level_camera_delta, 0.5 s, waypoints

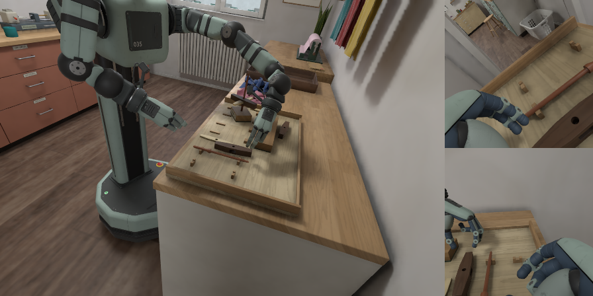R -81 314 566, 53 64 55, 72 0 -69, 13, tips 14 21 90, 14 58 92, 6 36 62, -8 34 55. L 144 385 616, -20 98 5, 21 0 98, 38, tips 13 -14 105, 20 -65 106, 6 -64 105, -9 -34 55. Base. Camera 1255, 7 57 82, 99 -12 0

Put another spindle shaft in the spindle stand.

R500500500500500500501t500501500i500500500m500500500r500500500 L484535500498502499501t500500500i500500500m499501500r500500500 B500500500
